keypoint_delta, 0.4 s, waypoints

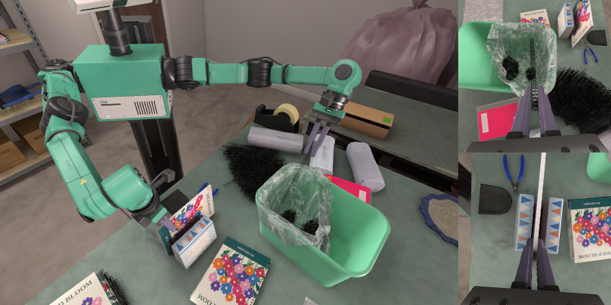R -155 583 324, 20 97 15, 76 -5 -65, 6. L 250 458 499, -28 88 -38, -82 -1 57, 11. Camera 708, 1 68 73, 100 -1 0

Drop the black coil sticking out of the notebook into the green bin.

R500504500504499497497500503 L457526424561529566552527569
